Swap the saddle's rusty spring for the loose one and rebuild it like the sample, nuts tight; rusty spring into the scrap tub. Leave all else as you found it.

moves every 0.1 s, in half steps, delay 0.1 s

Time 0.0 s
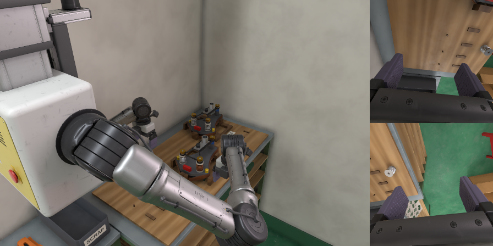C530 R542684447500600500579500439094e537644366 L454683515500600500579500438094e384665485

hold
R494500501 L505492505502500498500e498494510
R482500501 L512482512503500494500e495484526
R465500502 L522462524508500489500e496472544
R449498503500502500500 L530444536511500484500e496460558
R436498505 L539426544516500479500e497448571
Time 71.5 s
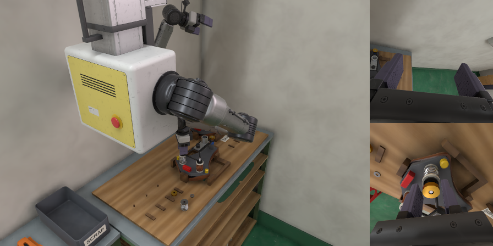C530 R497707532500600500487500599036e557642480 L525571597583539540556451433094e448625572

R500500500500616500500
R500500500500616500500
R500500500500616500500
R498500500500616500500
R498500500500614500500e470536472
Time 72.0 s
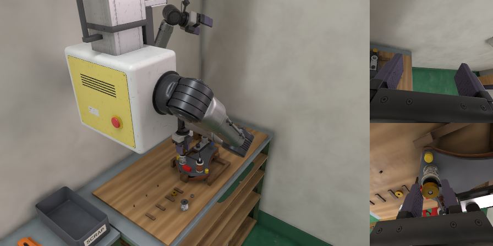C530 R497707532500600500572500569036e551653472 L525571597583539540556451433094e448625572

R500500500500614500500
R502500500500616500500
R500502500500616500500
R498502500500616500500
R498500500500616500500e450532473
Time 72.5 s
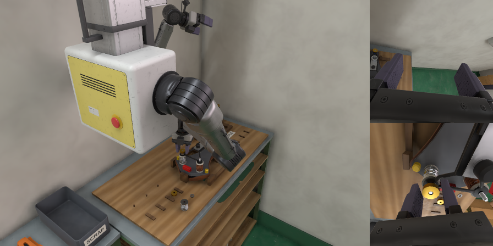C530 R497707532500600500597500474036e542663464 L525571597583539540556451433094e448625572

R500500500500616500500
R500500500500614500500
R500500500500614500500
R500500500500616500500e437524478
R500500500500608498500
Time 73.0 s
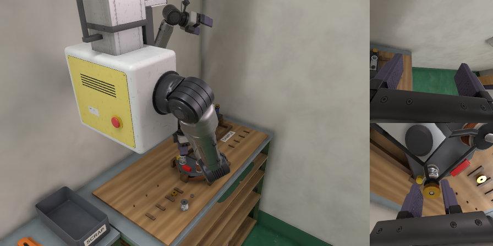C530 R497707532499600500518500402036e527671457 L525571597583539540556451433094e448625572

R500500500500570498500
R498500500500528500500
hold
R500500500500498500480
hold
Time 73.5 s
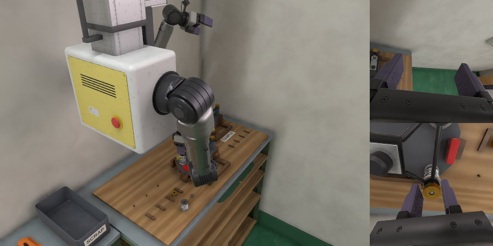C530 R497707532500600500466500406036e518673454 L525571597583539540556451433094e448625572

hold
hold
hold
hold
hold
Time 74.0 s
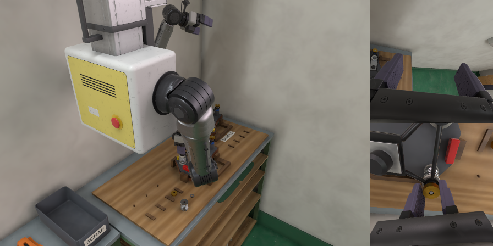C530 R497707532500600500467500406029e518673454 L525571597583539540556451433094e448625572

hold
R500500500500456500500
R500500500500410500500e560484519
R502500500500386500500
R502498500500384500500
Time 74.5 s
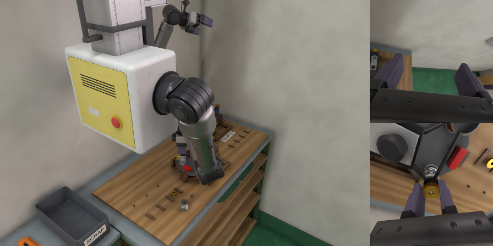C530 R497707532500600500507500400027e524672456 L525571597583539540556451433094e448625572

R502500500500384500500
R502500500500384500500e562466529
R502500500500384500500
R502500500500384500500
R502500502500384500500
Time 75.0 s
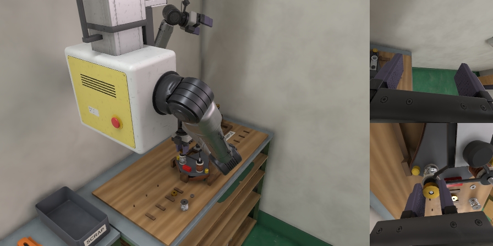C530 R497707532500600500589500454027e539664463 L525571597583539540556451433094e448625572

R502500502500384500500
R502500502502384500500
R502500500502384500500e541456534
R502500500500384500500
R502500500500384500500
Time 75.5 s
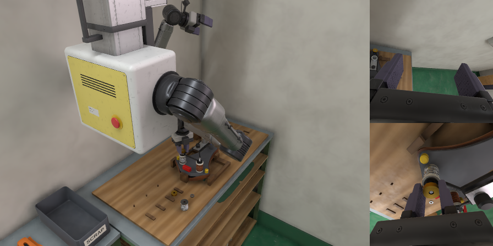C530 R497707532500600500585500552027e550655470 L525571597583539540556451433094e448626572

R500500500500384500500
R500500500500382500500
R500500500500382498500
R500500500500384500500
R500500500500384500500
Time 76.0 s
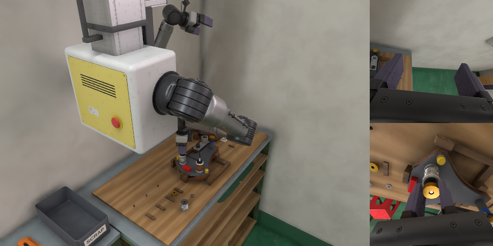C530 R497707532500600500498500600027e556644479 L525571597583539540556451433094e448625572

R500500500500384500500
R500500500500384500500
R500500500500384500500e506454532
R500500500502384500500
R500500500500384500500
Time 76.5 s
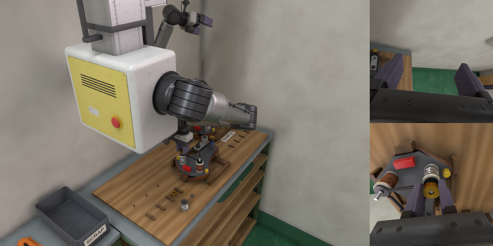C530 R497707532500600500414500550027e558633486 L525571597583539540556451433094e448625572

R500500500500384500500
R502500500500384500500
R502500500500384500500
R502498500500392500500
R502494500500430500500
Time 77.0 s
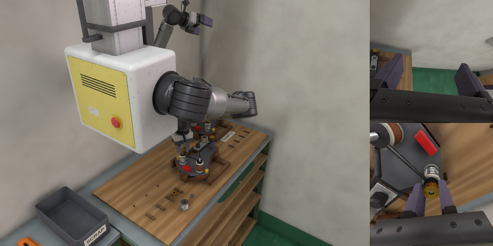C530 R497707532500600500412500452027e558624493 L525571597583539540556451433094e448625572

R502488500500472500500
hold
hold
hold
R500494500500506500500
R500486500500514500500
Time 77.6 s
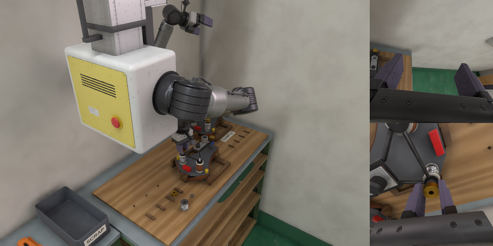C530 R497706532500600500424500435027e558620495 L525571597583539540556451433094e448625572

R500478500500526500500
R499474496500534500500
R494470479500538500500
R485472457500538500500
R475494426500540500500
